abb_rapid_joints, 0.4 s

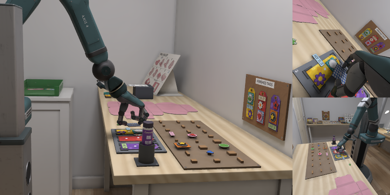R joints 79 23 133 -13 0, 164 -449 33, 0 -1 -100, 20 -98 0, 25, tips 16 19 106, 16 75 108, 6 44 66. Torso joints 595. Base. Camera -988 -300 343, 97 -17 -17, -16 -99 4
MoveAbsJ [78.8,23.2,132.8,-13.2,-0.5], vmax, fine, tool0;
g_MoveTo 25.0;
Set_thumb [16.2,19.5,106.2];
Set_index [16.2,75.4,107.7];
Set_middle [6.4,43.6,66.4];
Set_torso [595.1];
Set_base [0.0,0.0,0.0];

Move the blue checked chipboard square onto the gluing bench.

MoveAbsJ [68.7,28.3,122.7,-8.1,-0.3], vmax, fine, tool0;
g_MoveTo 21.5;
Set_thumb [16.2,22.1,105.5];
Set_index [16.3,72.8,107.1];
Set_middle [6.4,43.6,66.3];
Set_base [-0.1,0.0,0.0];
